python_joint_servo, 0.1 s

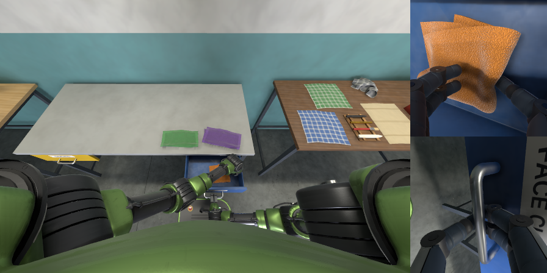R joints -90 -25 90 -11 -66 95, 207 -54 679, 77 0 -64, 64 0 77, 0, tips 0 -1 143, 12 0 144, -12 0 144. L joints -55 18 55 13 -57 139, 354 -152 693, 0 34 -94, 0 -94 -34, 43, tips 0 30 145, 12 -30 146, -12 -30 146. Torso joints 668. Base. Head 0 60. Camera 100 -2 1657, 50 0 -87, 0 -100 0
right.servo_j([-1.578, -0.443, 1.579, -0.198, -1.147, 1.659])
right.gripper.move(0.000)
right.move_thumb(0.000, -0.001, 0.143)
right.move_index(0.012, 0.000, 0.144)
right.move_middle(-0.012, 0.000, 0.144)
left.servo_j([-0.953, 0.318, 0.953, 0.234, -0.990, 2.420])
left.gripper.move(0.043)
left.move_thumb(0.000, 0.030, 0.145)
left.move_index(0.012, -0.030, 0.146)
left.move_middle(-0.012, -0.030, 0.146)
torso.move(0.668)
base.move(0.000, 0.000, 0.000)
head.move(-0.001, 1.047)

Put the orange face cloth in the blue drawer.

right.servo_j([-1.595, -0.446, 1.589, -0.196, -1.156, 1.676])
right.move_thumb(0.000, 0.024, 0.124)
right.move_index(0.012, -0.019, 0.132)
right.move_middle(-0.012, -0.019, 0.132)
left.servo_j([-0.954, 0.313, 0.965, 0.232, -0.998, 2.423])
left.move_middle(-0.012, -0.031, 0.146)
